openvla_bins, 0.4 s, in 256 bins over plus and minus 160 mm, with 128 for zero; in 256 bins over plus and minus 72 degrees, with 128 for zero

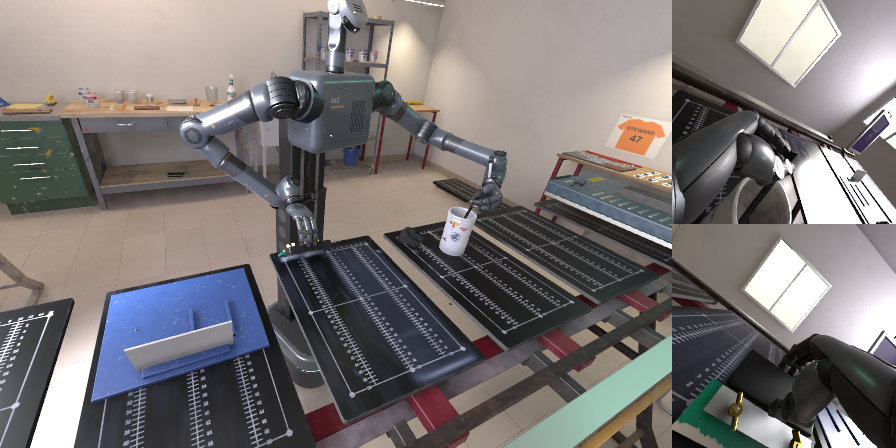R -90 58 1027, 12 99 2, 37 -3 -93, 46, tips 15 16 123, 26 78 125, 6 79 125, -16 80 121. L 482 -76 1073, -90 35 -25, -41 -55 73, 0, tips 17 -38 124, 24 -54 124, 6 -51 124, -14 -43 56. Base. Camera 648, 8 -86 -50

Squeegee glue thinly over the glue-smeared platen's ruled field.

153 157 81 127 128 128 83 128 128 128 128 128 127 128 128 128 128 128 128 128 128 128 128 128 128 1 128 128 128 128 128 128 128 128 128 128 128 128 128 128 128
